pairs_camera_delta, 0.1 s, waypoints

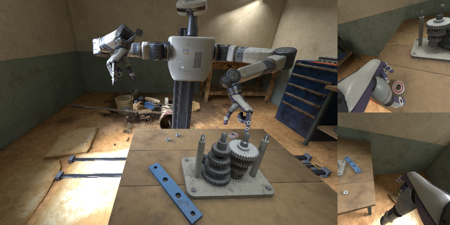R -193 -142 658, 26 93 24, -52 35 -78, 72, tips 15 -12 123, 15 106 124, 7 44 75, -10 40 66, -22 39 60. L 297 59 665, -28 94 19, -68 -33 65, 52, tips 15 -1 125, 15 -93 126, 7 -43 74, -10 -40 66, -21 -39 59. Base. Camera 386, 3 -90 -43

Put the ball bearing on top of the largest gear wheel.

R: position x=+0 y=+1 z=+0 rotation rx=-0.2 ry=+0.1 rz=-0.1 thumb thumb_x=+0 thumb_y=+0 thumb_z=+0 index index_x=+0 index_y=+0 index_z=+0 middle middle_x=+0 middle_y=+0 middle_z=+0 ring ring_x=+0 ring_y=+0 ring_z=+1 little little_x=+0 little_y=+0 little_z=+0 | L: position x=+0 y=+12 z=+6 rotation rx=+0.1 ry=+0.0 rz=+0.0 grip=-12 thumb thumb_x=+0 thumb_y=-12 thumb_z=+0 index index_x=+1 index_y=+11 index_z=+0 middle middle_x=+0 middle_y=+0 middle_z=+0 ring ring_x=+0 ring_y=+0 ring_z=+0 little little_x=-1 little_y=+0 little_z=+0 | base forward=+0 left=+0 turn_left=+0.0
